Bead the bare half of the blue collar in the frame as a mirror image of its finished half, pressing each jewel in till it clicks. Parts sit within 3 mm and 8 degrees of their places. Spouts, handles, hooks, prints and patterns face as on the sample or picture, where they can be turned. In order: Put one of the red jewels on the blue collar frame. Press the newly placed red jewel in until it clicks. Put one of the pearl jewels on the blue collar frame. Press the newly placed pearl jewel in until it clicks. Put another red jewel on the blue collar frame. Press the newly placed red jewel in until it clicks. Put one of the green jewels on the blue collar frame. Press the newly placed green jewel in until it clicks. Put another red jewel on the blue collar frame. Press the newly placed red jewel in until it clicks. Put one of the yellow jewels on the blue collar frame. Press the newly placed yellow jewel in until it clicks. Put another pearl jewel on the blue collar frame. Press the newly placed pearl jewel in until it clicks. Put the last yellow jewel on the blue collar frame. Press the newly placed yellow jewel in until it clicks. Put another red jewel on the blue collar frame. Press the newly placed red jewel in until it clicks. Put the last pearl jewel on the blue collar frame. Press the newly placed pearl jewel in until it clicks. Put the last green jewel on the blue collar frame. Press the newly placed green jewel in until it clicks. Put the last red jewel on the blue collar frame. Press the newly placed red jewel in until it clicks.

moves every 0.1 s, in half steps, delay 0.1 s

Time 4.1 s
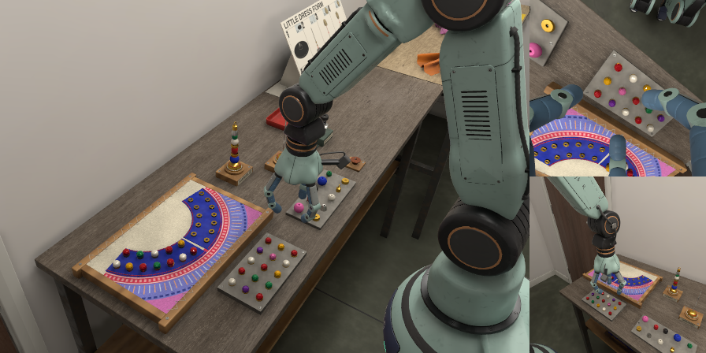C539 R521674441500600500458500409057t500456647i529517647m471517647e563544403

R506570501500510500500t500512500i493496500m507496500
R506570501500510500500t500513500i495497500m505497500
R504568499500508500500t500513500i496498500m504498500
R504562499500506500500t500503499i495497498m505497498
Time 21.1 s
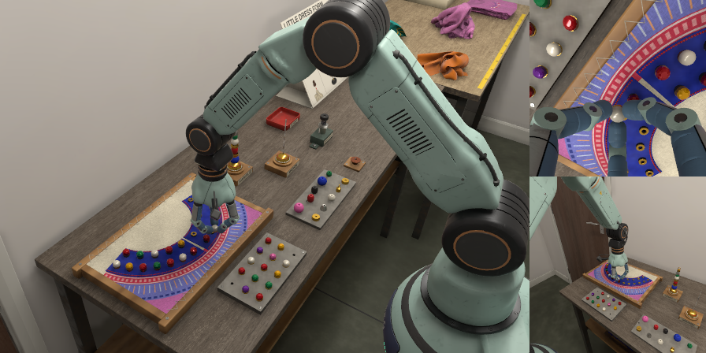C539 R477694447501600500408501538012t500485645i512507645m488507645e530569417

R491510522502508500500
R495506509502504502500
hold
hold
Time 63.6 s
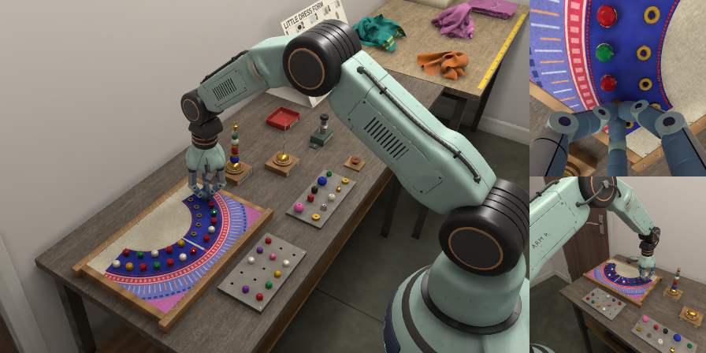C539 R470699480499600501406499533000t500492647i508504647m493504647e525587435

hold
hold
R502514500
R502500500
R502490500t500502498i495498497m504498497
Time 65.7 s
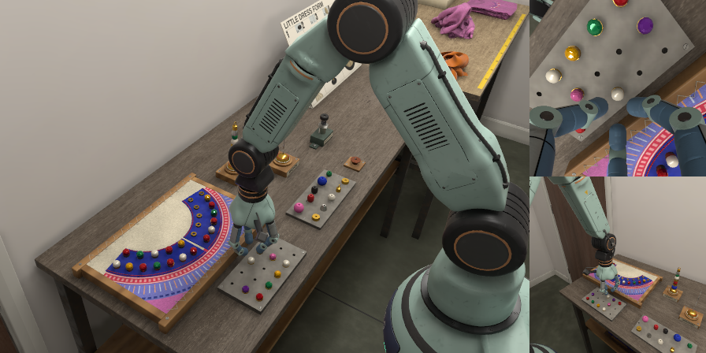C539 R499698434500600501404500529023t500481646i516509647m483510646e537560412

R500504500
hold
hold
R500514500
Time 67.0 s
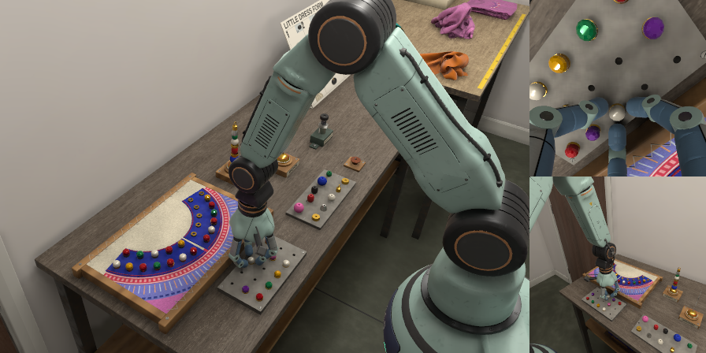C539 R499706434500600500404500529022t500481646i516509646m483509646e531566415

Rt500509497i489494495m511494495
R500508500t500509497i489494495m511494495
Rt500507497
Rm509495496
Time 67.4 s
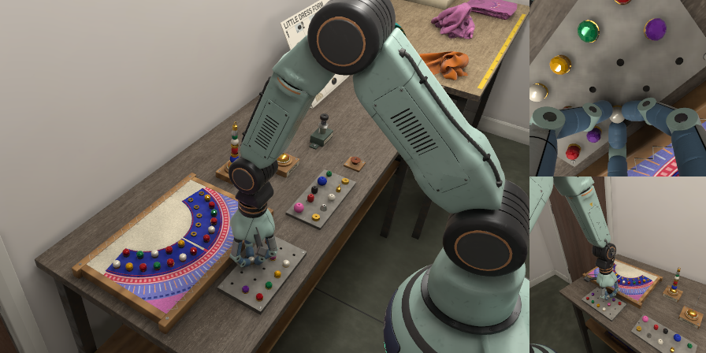C539 R499707434501600500404501529011t500486644i511507644m488507644e531566415

hold
hold
hold
R500496500t500505498i493496496m507496496
R498484500t500504499i494497497m506497497
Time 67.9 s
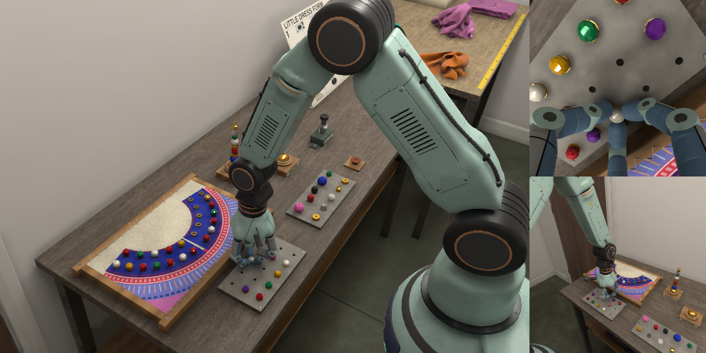C539 R499707434501600500404501529011t500486644i511506644m488506644e531566415

R496464503500496500500t500504499m505497498
R493446509500494500500t500503499i495498498m505498498
R480444531500492500500m504498498
R466452556500490500500i496498498
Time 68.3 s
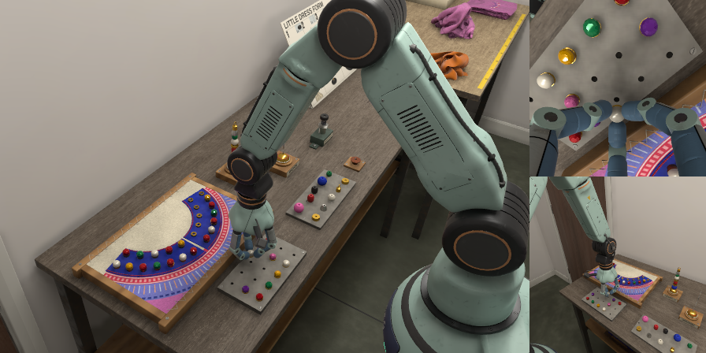C539 R498700435500600500404500526012t500485645i511507644m488507645e535562413

R454472573498486500500
R447490582498484500500
R446500585500484500500
R446502587502482500500
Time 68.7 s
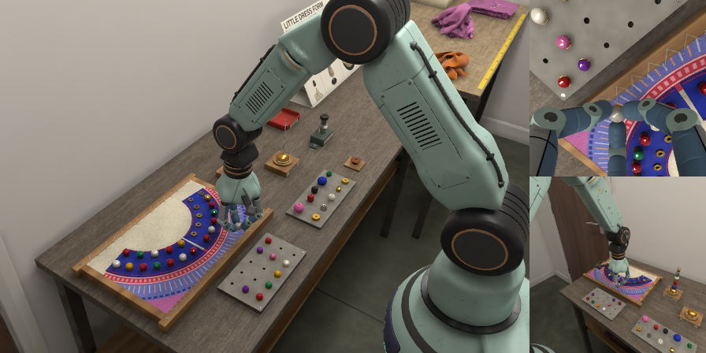C539 R489693449500600499401501517012t500485645i512507644m488507645e535564418

R448502584502482502500
R448502584500482502500
R447502582500484500500
R449502580502484500500
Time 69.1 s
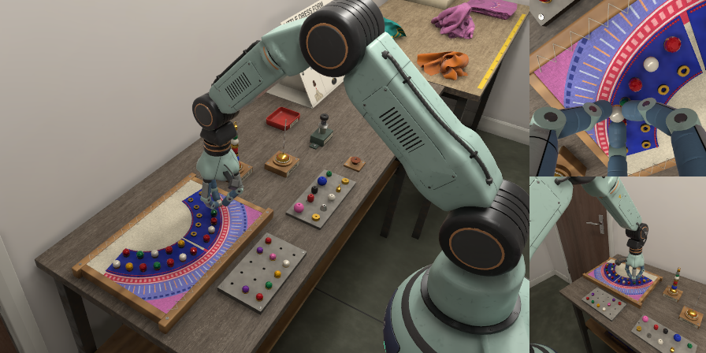C539 R477693468501600499400501503012t500485645i512507644m488507645e529575428

R454504571502486502500
R464508556500488502500m504498498
R477510538500490502500i497498499
R487510520
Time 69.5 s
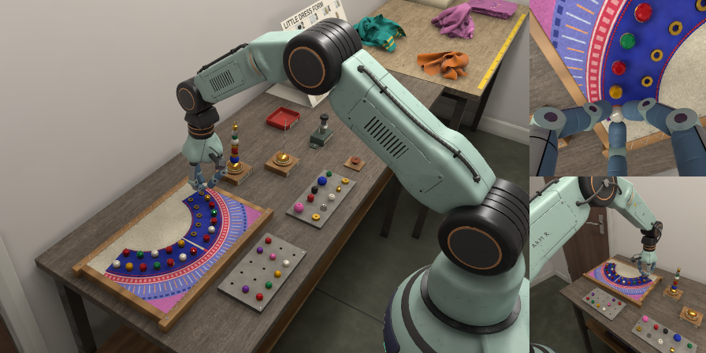C539 R468694483501600500400501493012t500485645i512507644m488507645e525587436

R493504509502498502500
R498500502i496498498
R500500500
hold
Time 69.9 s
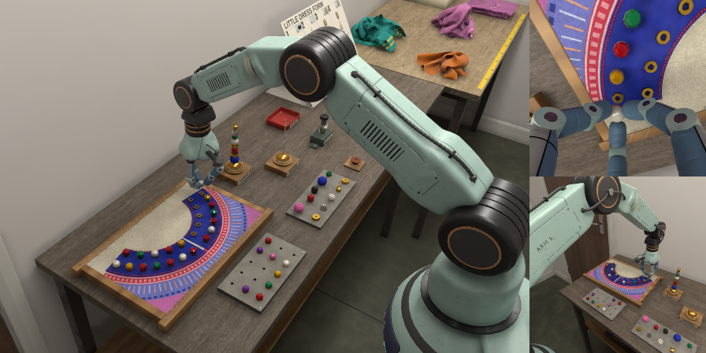C539 R466695486500600500401500490012t500485645i512507645m488507645e524590437

R500502500
R500512498
R500522498
R500524500
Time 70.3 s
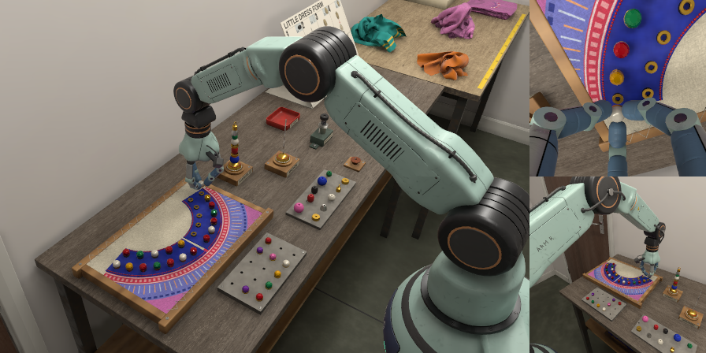C539 R466696486500600500401500490012t500485645i512507645m488507645e524591437

R500520500
R500516500
R500510500
R500506500
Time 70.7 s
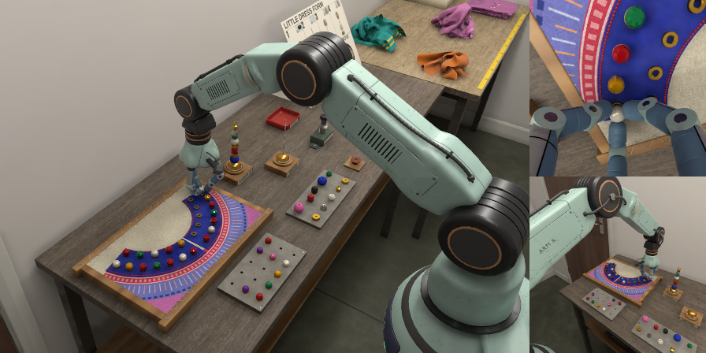C539 R466701486500600500401500490012t500485645i512507645m488507645e523593438

R500504500
Rt500502499
hold
hold
Rt500501499i498499499m502499499
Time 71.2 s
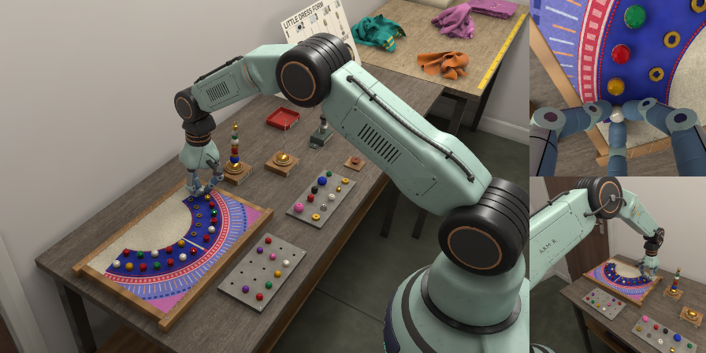C539 R466701486500600500401500490012t500485645i512507645m488507645e523594438

Rt500501500i500500501m500500501
Rt500498500i502501500m498501500
Rt500498500i502501500m498501500
Rt500498500
hold
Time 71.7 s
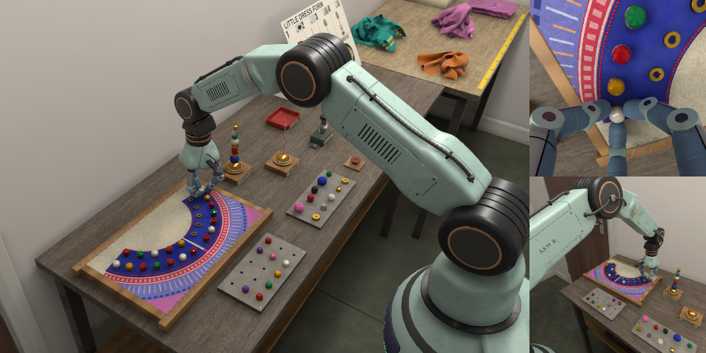C539 R466701486500600500401500490016t500484645i513508645m487508645e523594438

R500494500t500498501i502501501m498501501
R500484500t500497501i503502501m497502501
R500480500t500502502i499499502m501499502
R500486500t500503501i498499501m502499501
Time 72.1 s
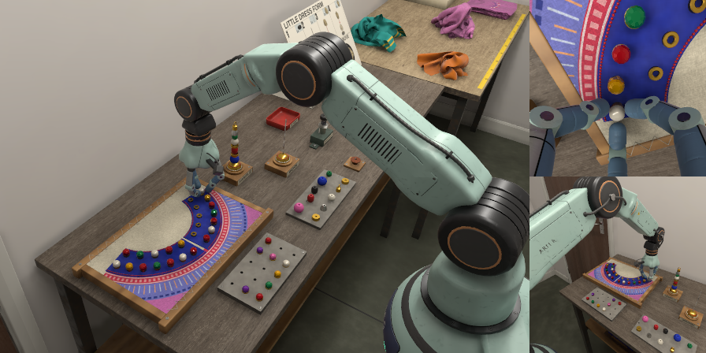C539 R466700486500600500401500490020t500482646i515509645m485509645e523593438

R500492500
R500496500t500506500i495497500m504498500
R500498500m504498500
Rt500505500i496497500m504498500
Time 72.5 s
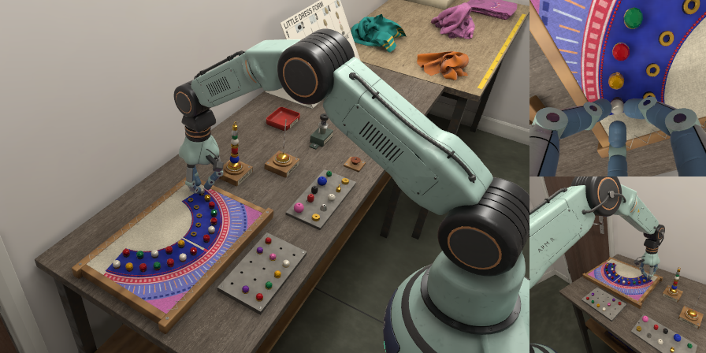C539 R466698486500600500401500490014t500485647i513507647m487508647e523592438

R500502500t500506500i495497500m505497500
R500504500t500505500i495497500m504497500
R500506500t500505500i495497500m505497500
R500510500t500504500i496498500m505497500
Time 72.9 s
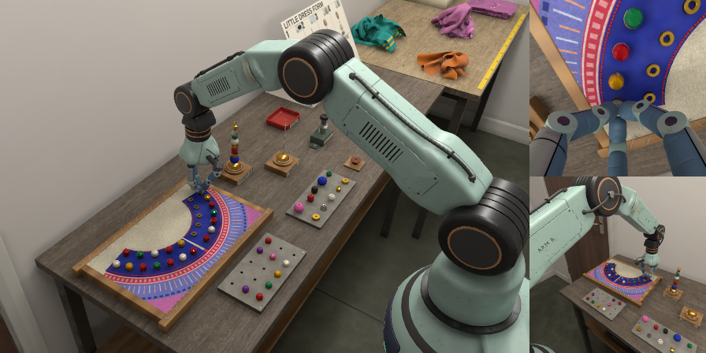C539 R466698486500600500401500490002t500492647i508504647m492505647e523592438

R500514500t500507496i491495494m508495495
R500518500i491495494
R500522500m508495494
R500526500t500508496i489494494m510494494
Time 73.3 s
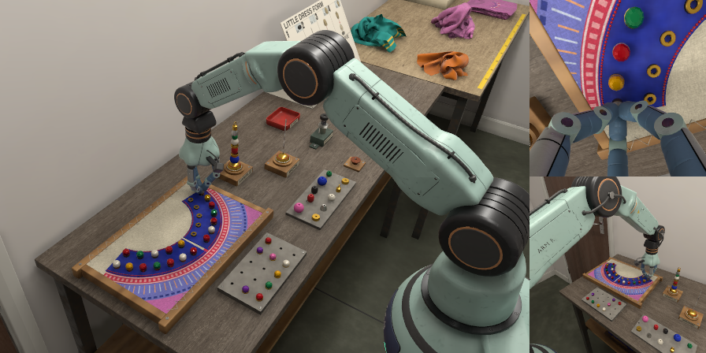C539 R466699486500600501401500490001t500493647i507505648m492505648e523592438

R500526500i488493493m511494493
Rt500506497i491494494m508495495
hold
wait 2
R498512500
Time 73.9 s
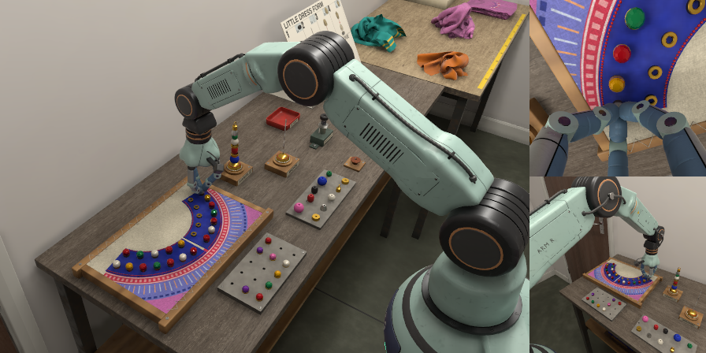C539 R466699486500600501401500490001t500493646i508505647m492505647e523593438

R498498500t500506498i491494495
R500488500t500501499i495497497m504497497
R503482495t500494500i503501499m497501499
R516476482500498500500t500488500i509505500m491505500
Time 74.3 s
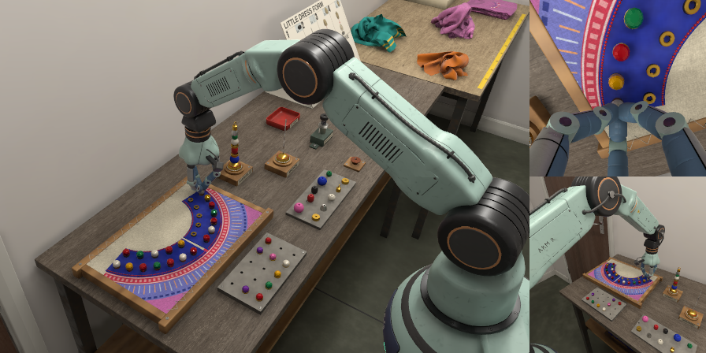C539 R466698486500600500401500490000t500493646i507504646m493504646e523592438

R529474463500496500500t500489501i509505501m491505501
R542480443500494500500i507504501m493504501
R554490429498492498500
R560496423498490498500t500499500i502501500
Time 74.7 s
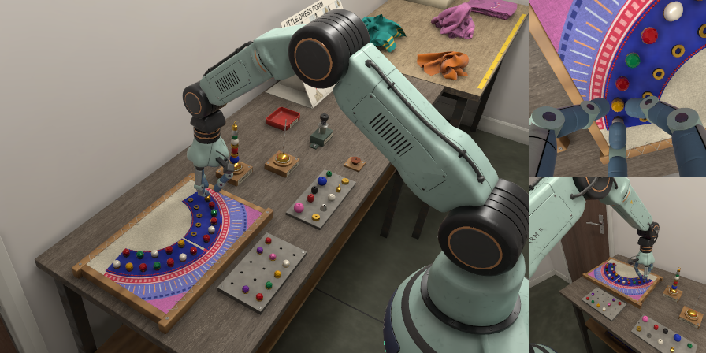C539 R473693477500600501401500486020t500482647i515509647m484509647e527581433

R563498420500490500500
R563500420500490500500
R562500422500488498500
R562500422498488498500
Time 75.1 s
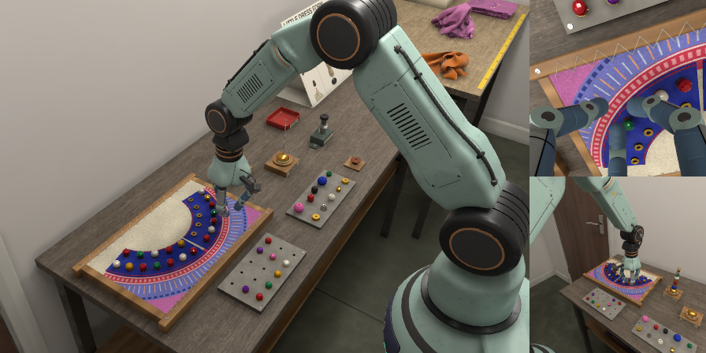C539 R487693459500600501402500479022t500481647i516510647m484509647e533568424

R561500420498488498500
R563500420500488498500
R561500420500488498500
R560504423498488500500
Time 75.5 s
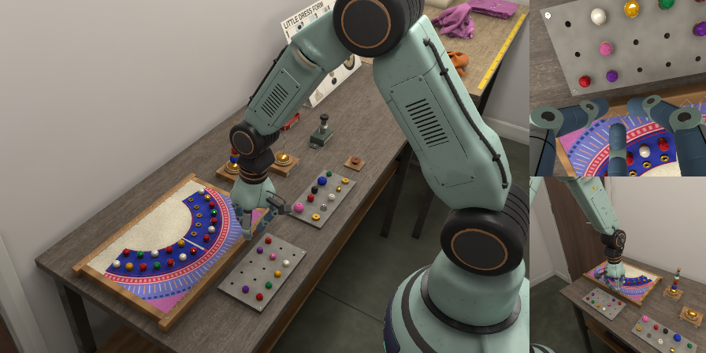C539 R500693442500600501405500470022t500481647i517510647m484509647e539559415

R558510427498490500500
R550518438500492498500
R538524454500492498500
R520524473498494498500
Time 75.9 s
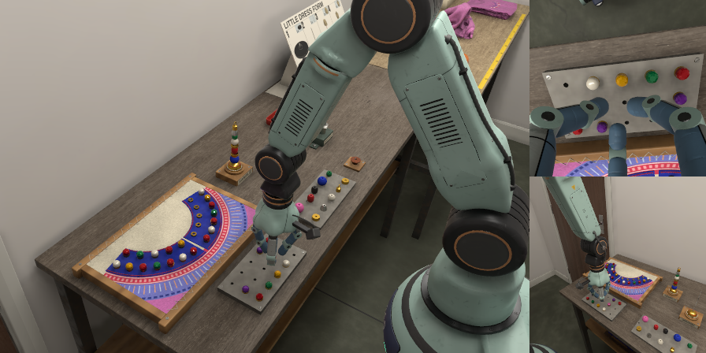C539 R512696427500600501407500463022t500481647i517510647m484509647e543555409

R508520489498496500500
hold
R502504500
hold
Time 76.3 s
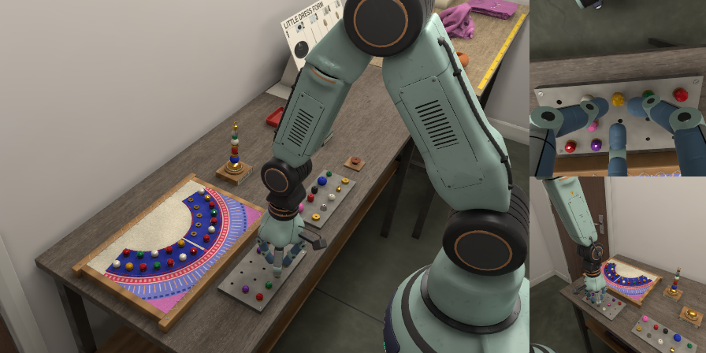C539 R514699425500600500408500460022t500481647i517510647m484509647e541556409

hold
R500514500
R500526498
R500530498
R500526500
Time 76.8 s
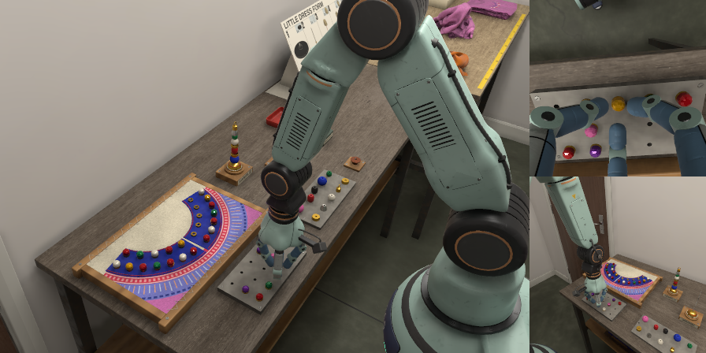C539 R514702425500600500408500460022t500481647i517510647m484509647e539558410

R500522500
R500516500
R500510500
hold
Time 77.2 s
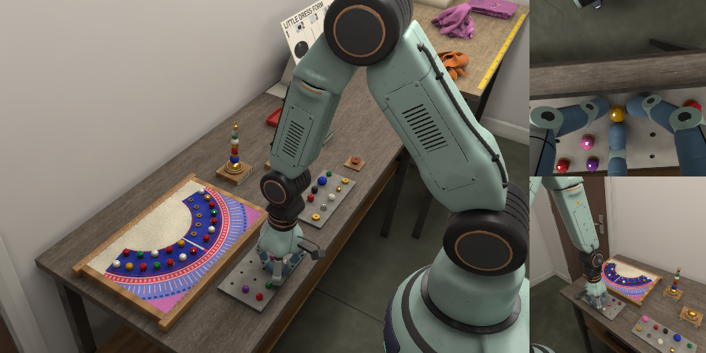C539 R514706425500600500408500460022t500481646i517509646m484509646e536561411

hold
Rt500502499i497499499m502499499
Rt500506498i492496497m507496497
Rt500510496i487493494m512493494
Rt500510496i489493494m512493494
Ri490494495
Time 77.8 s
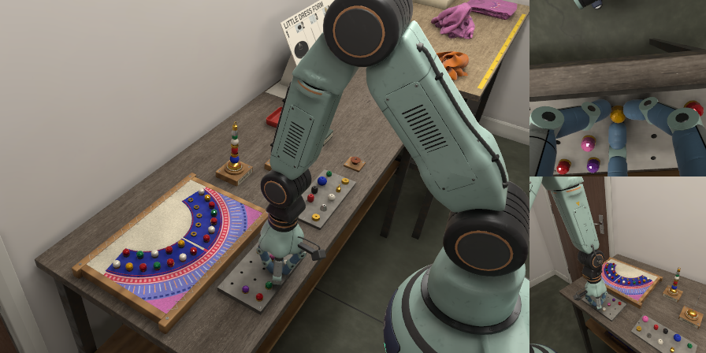C539 R514707425500600500408500460013t500486644i512507645m488507644e535561412

Ri491495495
hold
hold
R498496500t500505498i492496496m508496496
R498484500t500504499i493497497m507497497
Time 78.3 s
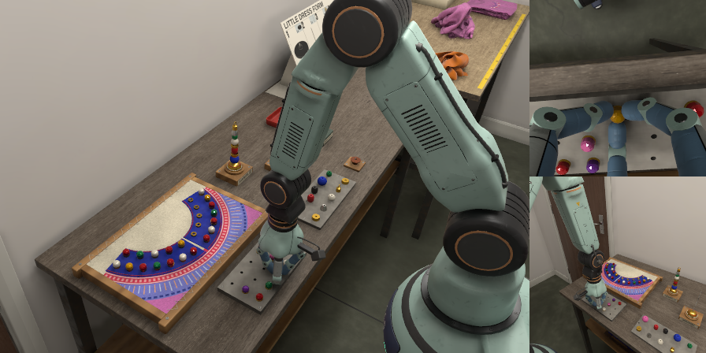C539 R514707425500600500408500460011t500486644i512506644m488506644e535561412

R494462503i494497498m506498498
R485444508500502500500t500503499i494498498
R459446522500504500500
R430456534500506500500i495498497m505498497
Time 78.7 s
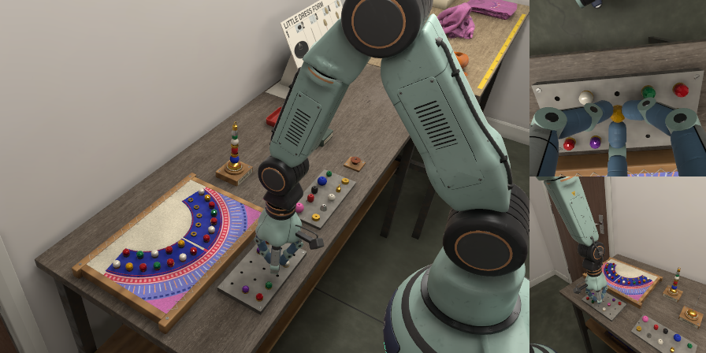C539 R511698426500600500408500461012t500486645i512507645m488507645e541557409

R414474545500508500500
R408490548500508500500
R406498548500510500500t500502499m505498498
R408500548500510500500i495498498
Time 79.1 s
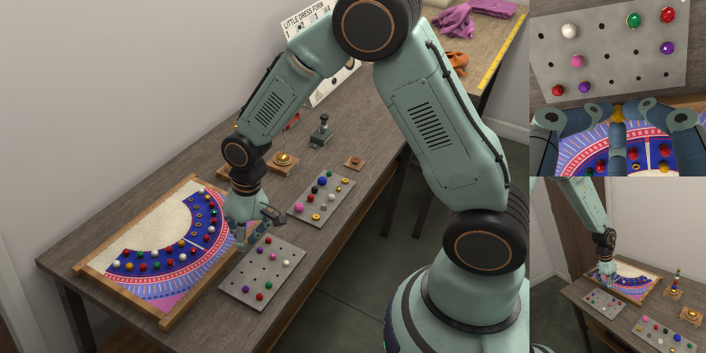C539 R493693435500600500406500467012t500486645i512507645m488507644e538559411

R408502548500508500500
R412504547502508502500
R423506541502508502500
R438506531500506502500
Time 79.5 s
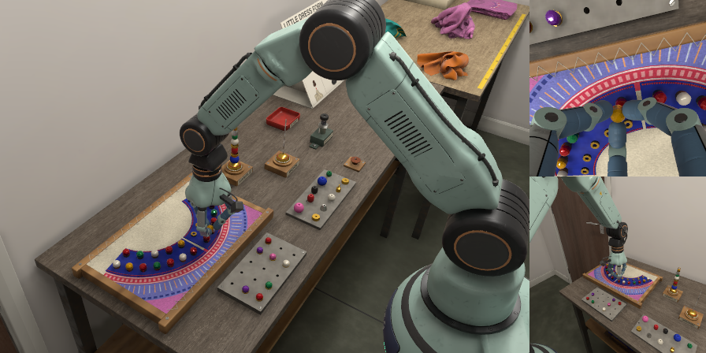C539 R473693446501600500404501473012t500486645i512507645m488507645e529569416

R457508522500506502500
R477510511
R491508505
hold
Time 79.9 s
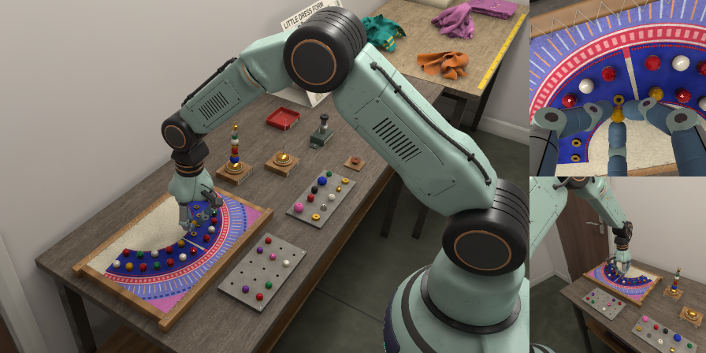C539 R465695450500600500403500476012t500486645i512507645m488507645e524576419

hold
hold
R500510498
R500522498
R500526500
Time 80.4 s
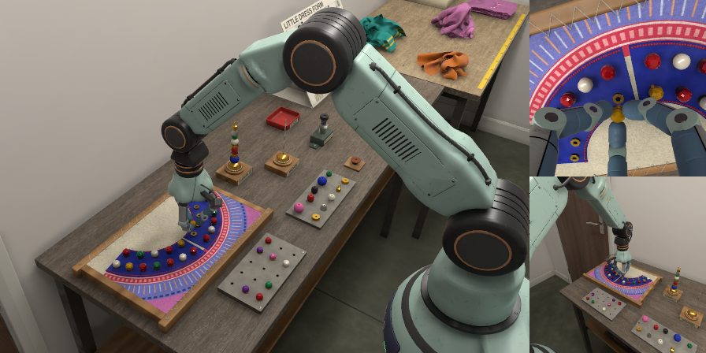C539 R465696450500600500403500476012t500486645i512507645m488507645e523577419

R500522500m505499498
R500514500
R500510500
R500506500
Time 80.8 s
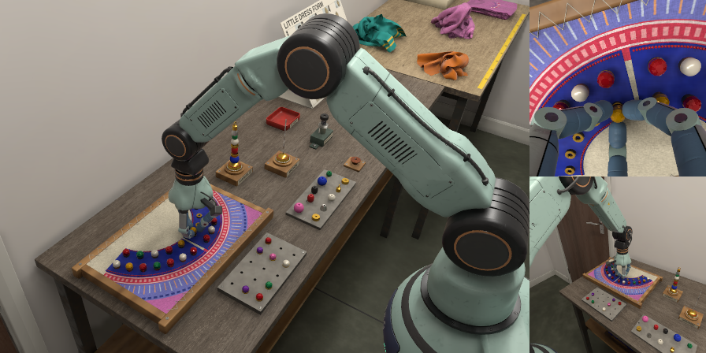C539 R465701450500600500403500476012t500486645i512507645m488507645e521579420

R500504500
Ri495499498
hold
Rm505498498
hold
Ri496499498m503499498
Rt500501500i499500500m501500500
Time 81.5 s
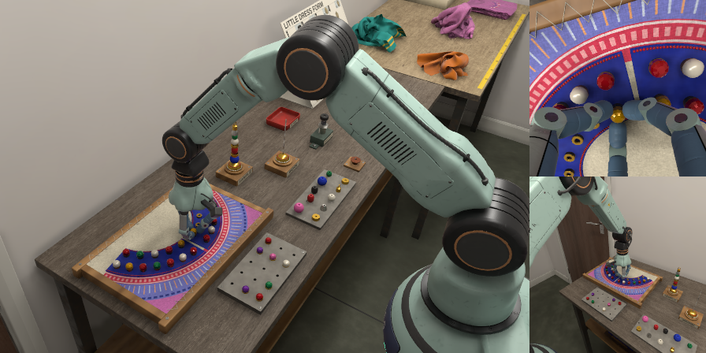C539 R465701450500600500403500476012t500486645i512507645m488507645e521580420

Rt500499500i501501500m499501500
Rt500497500i502501500m498501500
Ri502501500m498501500
hold
R500498500t500498500i502501500
R500490500t500498501i502501501m498501501
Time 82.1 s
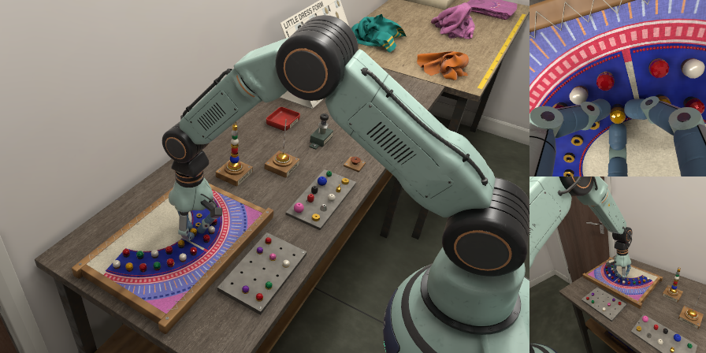C539 R465702450500600500403500476017t500483645i514508645m486508645e521580420

R500482500t500501502i499499502m501499502
R500482500
R500488500t500503501i497498501m503498501
Rt500505500i495497500m504498500
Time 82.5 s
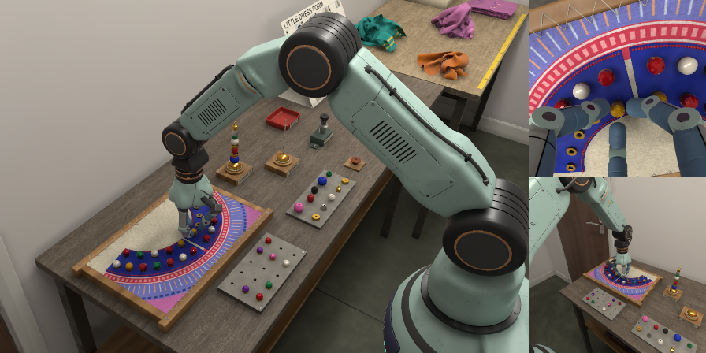C539 R465699450500600500403500476018t500483647i515509647m485508647e522578420

R500496500t500505500i495497500m505497500
R500498500t500505500i495497500m505497500
R500502500t500505500i495497500m505497500
Rt500505500i495497500m505497500
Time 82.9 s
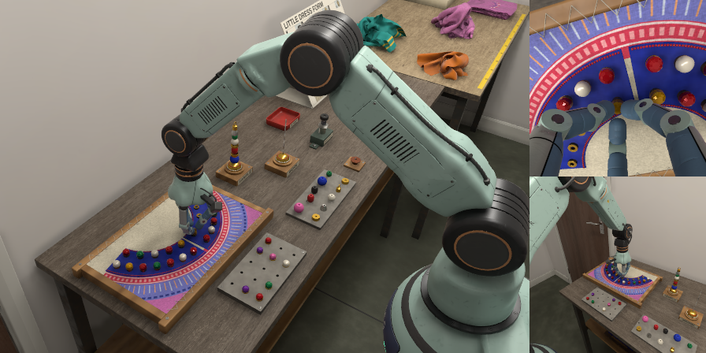C539 R465698450500600500403500476007t500488647i510506647m490506647e523577419

R500504500t500505500i495497500m505497500
R500508500t500503498i495497497m505498497
R500512500t500506497i491495495m508495495
R500518500t500507496i491495494m509495494
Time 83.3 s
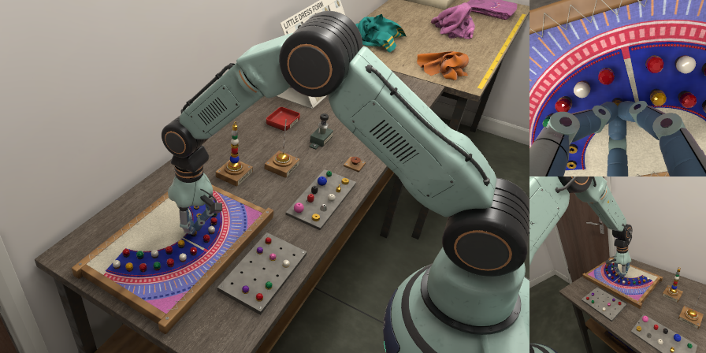C539 R465698450500600500403500476000t500492647i507504648m493504648e522578420

R502520500
R502524502t500506497
R502528502
hold
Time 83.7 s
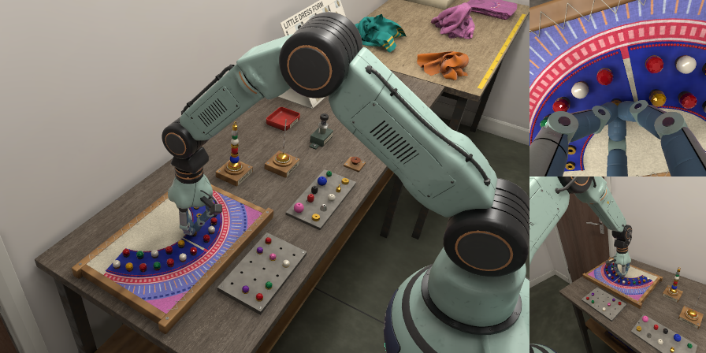C539 R465699450499600500403499476000t500492647i507503647m493503647e522578420

hold
R502514502
R502502502m508496496
R502492500t500502498i495498497m504498497
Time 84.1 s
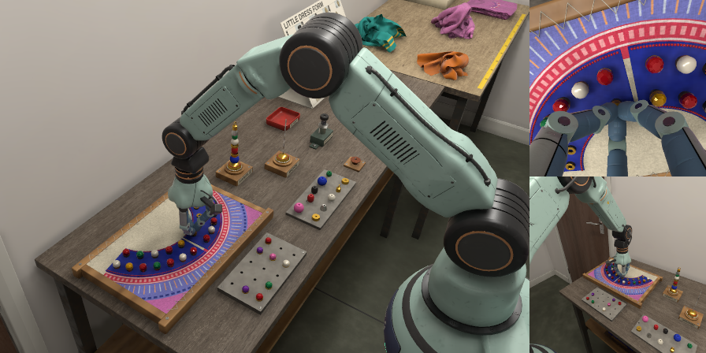C539 R465699450499600500403499476000t500492646i507504647m493504647e522578420

R506484497t500494500i503502499m496502499
R518476483500502500500t500489500i509505500m490506500
R533472465500506500500t500490501i510506501
R549478446500508500500i508504501
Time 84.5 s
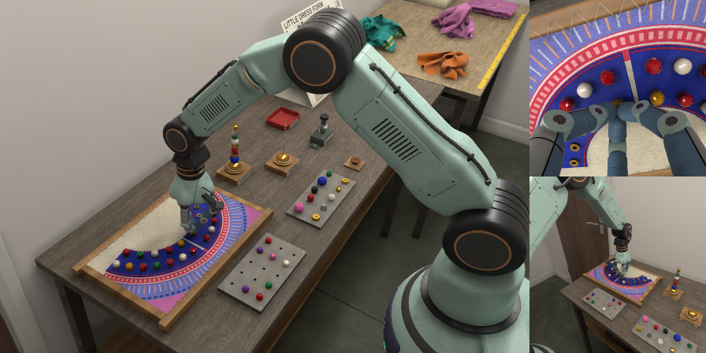C539 R467696448500600500403500477006t500488646i509505646m491505646e524575418

R561490435500508498500t500497500i504502500
R568498427500510498500
R571500429500512498500
R570500427500514498500
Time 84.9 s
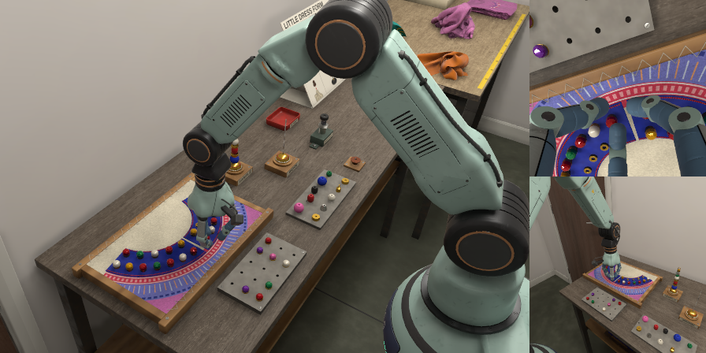C539 R479693435500600500401500483021t500481646i516509647m484509646e531565411

R570500427500514500500
R569504429500514500500
R567510432498512498500
R554518442498512498500
